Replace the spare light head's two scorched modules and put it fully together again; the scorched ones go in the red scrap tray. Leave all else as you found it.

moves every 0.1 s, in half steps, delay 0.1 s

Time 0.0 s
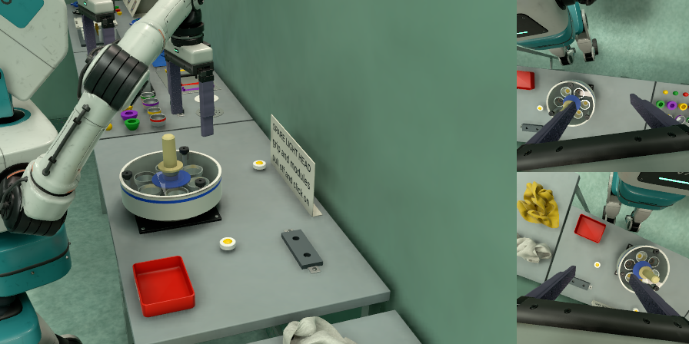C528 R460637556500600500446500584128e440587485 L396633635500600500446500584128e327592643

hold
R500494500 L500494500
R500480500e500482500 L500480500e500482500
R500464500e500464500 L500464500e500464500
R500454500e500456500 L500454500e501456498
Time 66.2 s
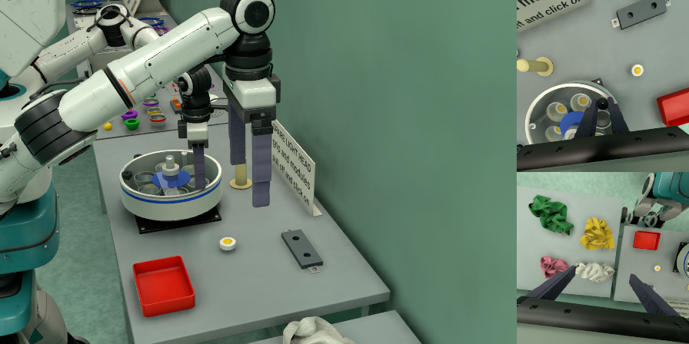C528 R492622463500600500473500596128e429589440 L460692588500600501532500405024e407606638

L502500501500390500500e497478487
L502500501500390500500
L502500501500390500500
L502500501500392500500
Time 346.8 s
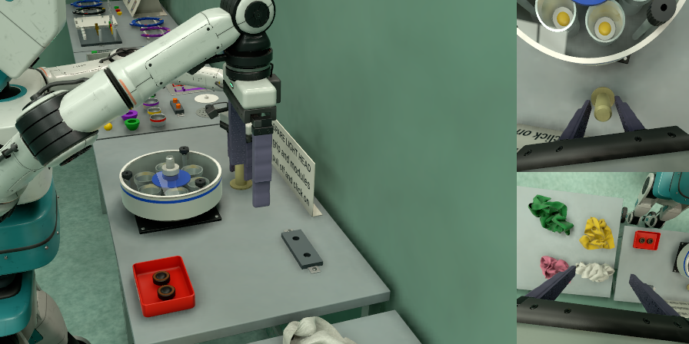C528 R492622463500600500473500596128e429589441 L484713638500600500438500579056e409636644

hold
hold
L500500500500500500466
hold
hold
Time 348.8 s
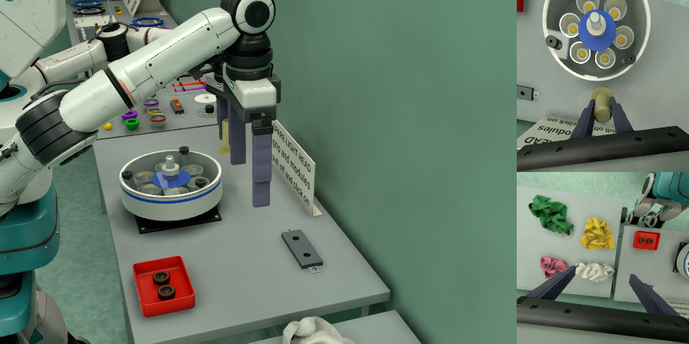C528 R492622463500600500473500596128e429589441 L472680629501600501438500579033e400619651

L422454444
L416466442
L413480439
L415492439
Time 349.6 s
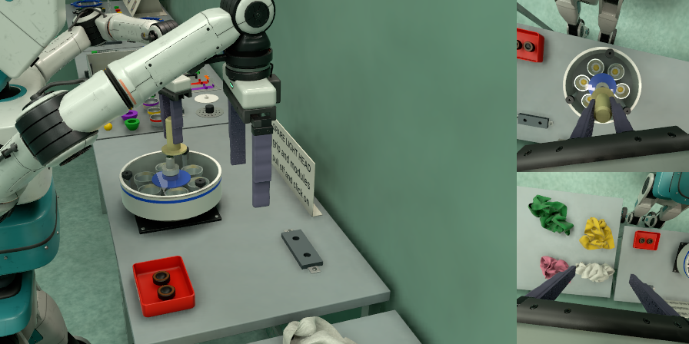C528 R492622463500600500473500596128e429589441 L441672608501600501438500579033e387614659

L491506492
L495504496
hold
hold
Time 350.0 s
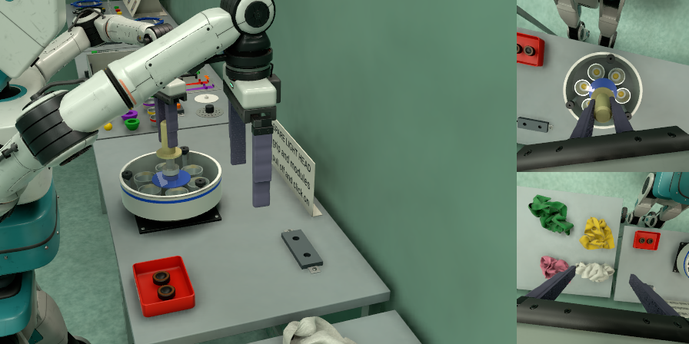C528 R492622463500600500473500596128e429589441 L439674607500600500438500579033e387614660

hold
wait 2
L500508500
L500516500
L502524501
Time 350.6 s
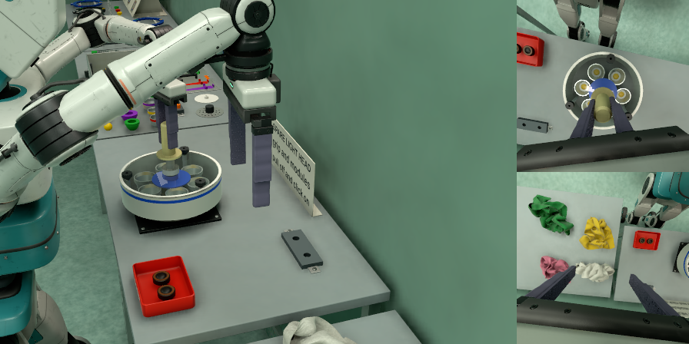C528 R492622463500600500473500596128e429589441 L439675607500600500438500579033e387615660

L502526501
L500524500
L500520500
L500518500
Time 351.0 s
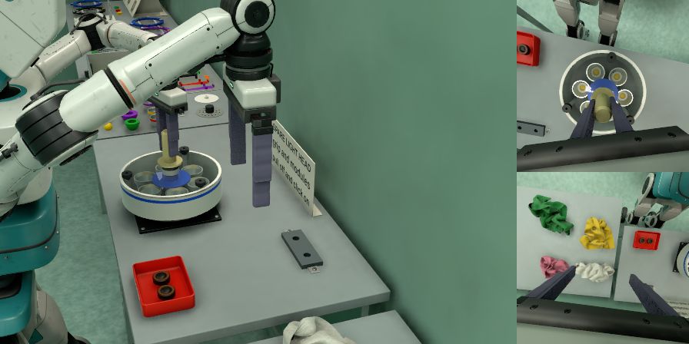C528 R492622463500600500473500596128e429589441 L439681607500600500438500579033e387618660

L500516500
L500516500
L500518500
L500524500
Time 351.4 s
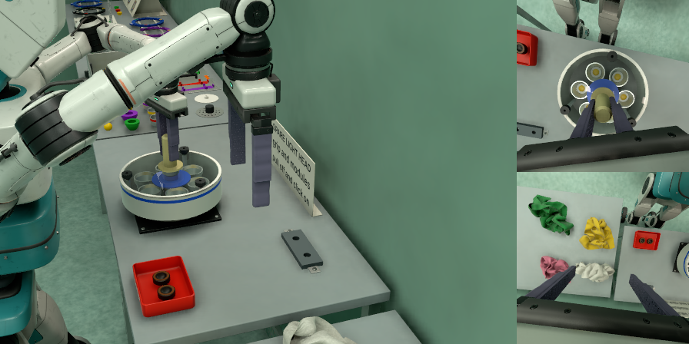C528 R492622463500600500473500596128e429589441 L439683607500600500438500579033e387619661

L500532500
L500532500
L500530500
L500520500
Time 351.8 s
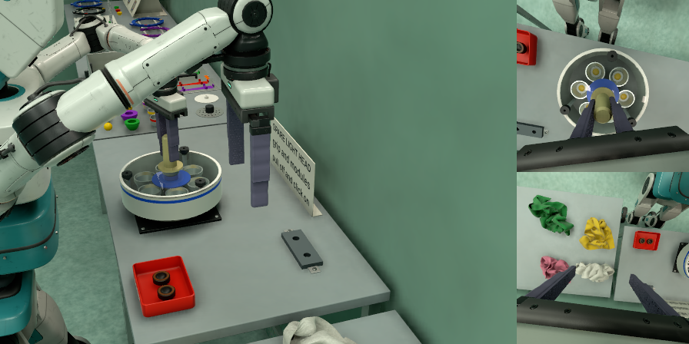C528 R491622463500600500473500596128e429589441 L440683607501600501438500579033e387619661

L500508500
L500502500
L500496500
L500494500
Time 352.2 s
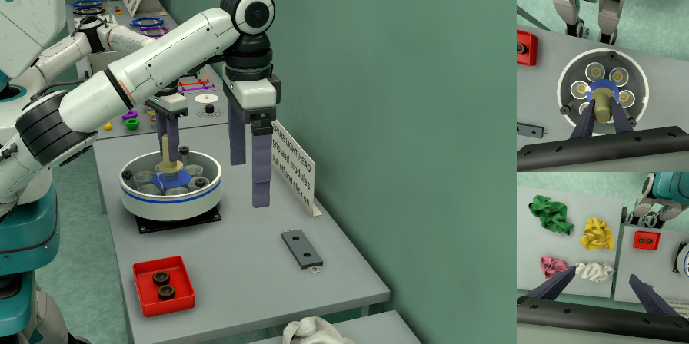C528 R492622463500600500473500596128e429589441 L439683607500600500438500579033e387619661

hold
hold
L500500500500500500500
hold
hold
hold
L500500500500500500523
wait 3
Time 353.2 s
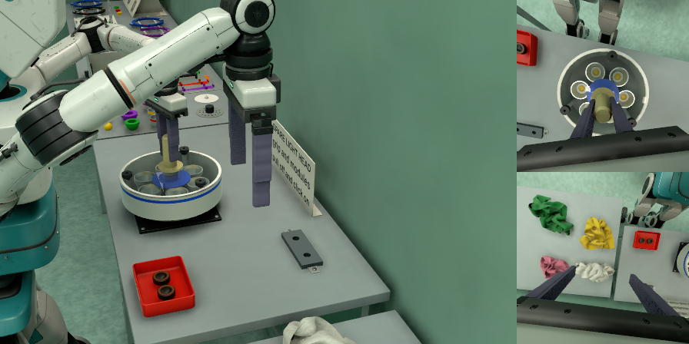C528 R492622463500600500473500596128e429589441 L439683607500600500438500579033e387619661

hold
hold
L500496500
L500486500
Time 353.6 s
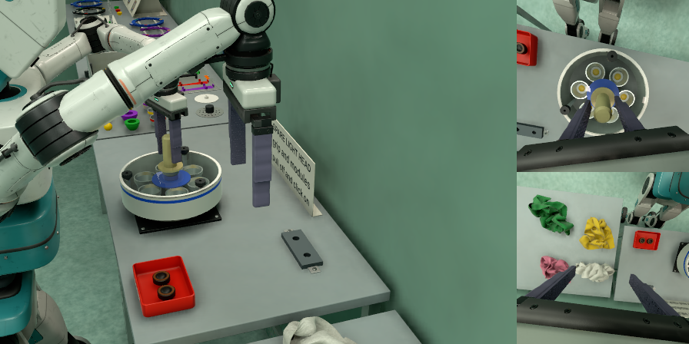C528 R492622463500600500473500596128e429589441 L439683607500600500438500579056e387619661

L500472500
L498458499
L498446499
L500438500
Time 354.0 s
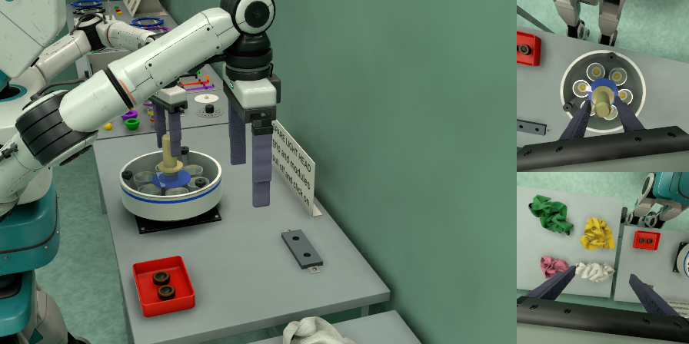C528 R492622463500600500473500596128e429589441 L439676607501600500438500579056e387616660

L495436506499500502540
L481442518499500502540
L465450534502500501540
L451454548502500501540e446490523
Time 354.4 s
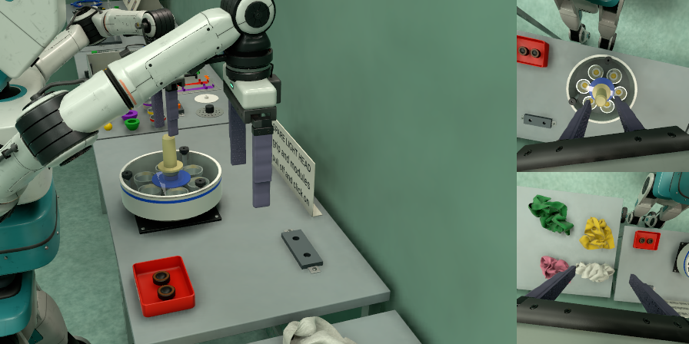C528 R492622463500600500473500596128e429589441 L437662609500600499438500579066e383612661

L442456556500500500540e433498528
L437460559500500500532e430506529
L441468557e434510524
L448482551
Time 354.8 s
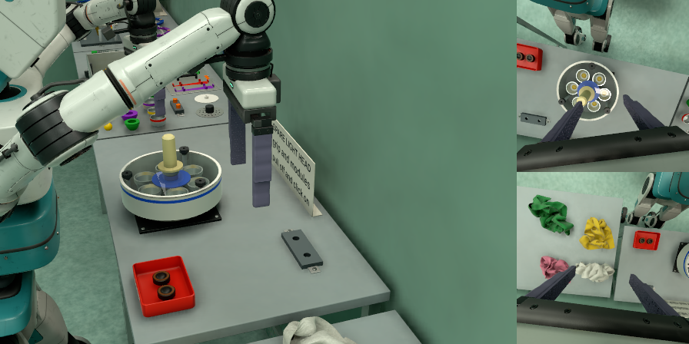C528 R492622463500600500473500596128e429589441 L424653622501600499438501579115e367613667

L461494538
L477502522
L488508511
L495506503
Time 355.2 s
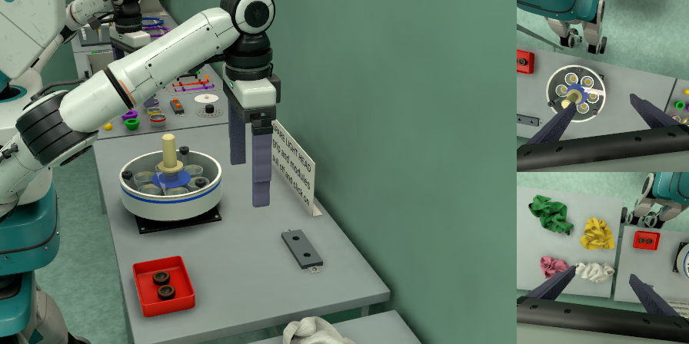C528 R492622463500600500473500596128e429589441 L416652629501600500438501579128e361616670

L499502502
hold
hold
hold
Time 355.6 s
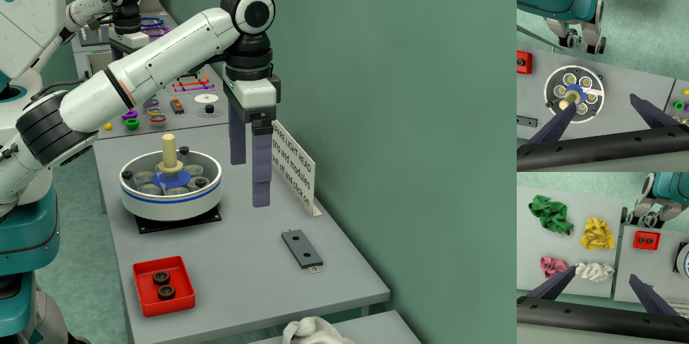C528 R492622463500600500473500596128e429589441 L416652629500600500438500579128e361616670

hold
hold
hold
hold
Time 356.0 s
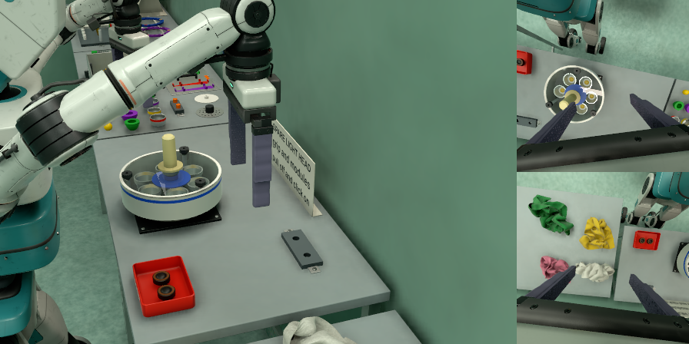C528 R492622463500600500473500596128e429589441 L416652629500600500438500579128e361616670

hold
hold
hold
hold
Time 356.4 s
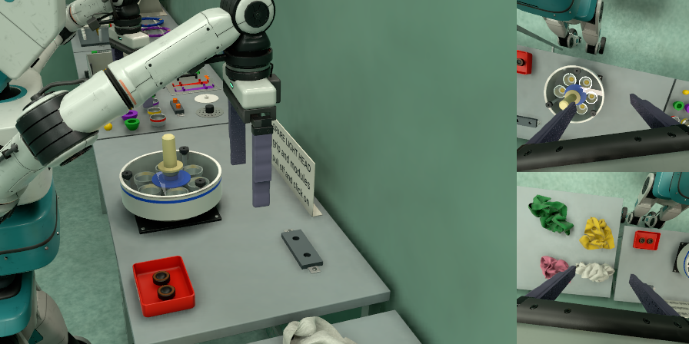C528 R492622463500600500473500596128e429589441 L416652629500600500438500579128e361616670

done
